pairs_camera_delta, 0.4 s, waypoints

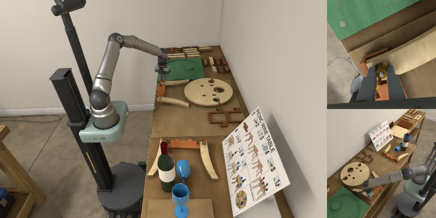R -4 -229 1686, 3 78 63, 92 22 -32, 16. Base. Camera 929, -8 -78 -62

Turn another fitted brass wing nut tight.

position x=+0 y=+0 z=+0 grip=+37 | base forward=+0 left=+0 turn_left=+0.0
